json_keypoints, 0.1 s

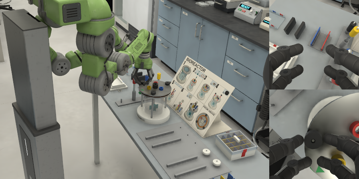R 488 36 189, 0 -1 -100, 69 -73 0, 28, tips 18 -22 145, 18 22 146, -18 12 141, -18 -11 141. L 535 225 247, 64 17 -75, 25 -97 0, 32, tips 18 24 147, 18 -24 147, -18 -25 147, -18 24 147. Base. Camera -481 -1223 1033, 51 71 -49, 82 -57 3
{"right": {"points": [487.9, 37.1, 309.4, 471.0, 53.8, 189.4, 504.0, 18.8, 189.5], "thumb": [17.6, -22.3, 144.8], "index": [18.4, 21.8, 145.7], "middle": [-18.4, 11.5, 141.3], "ring": [-18.4, -11.5, 141.2]}, "left": {"points": [458.6, 205.1, 336.9, 541.5, 200.0, 246.4, 528.4, 250.5, 246.6], "thumb": [18.4, 24.2, 146.8], "index": [18.4, -24.0, 146.6], "middle": [-18.4, -24.6, 146.6], "ring": [-18.4, 24.2, 146.7]}, "base": [0.0, 0.0, 0.000]}

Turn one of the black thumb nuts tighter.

{"right": {"points": [488.8, 36.9, 318.7, 471.2, 53.9, 198.6, 505.5, 18.0, 198.8], "thumb": [17.6, -22.3, 145.3], "index": [18.4, 23.0, 146.2], "middle": [-18.4, 22.4, 146.0], "ring": [-18.4, -22.4, 145.9]}, "left": {"points": [458.5, 205.0, 336.9, 541.5, 199.9, 246.5, 528.3, 250.6, 246.8], "index": [18.4, -24.2, 147.3], "middle": [-18.4, -24.5, 146.6], "ring": [-18.4, 24.1, 146.8]}, "base": [-0.1, 0.1, 0.000]}
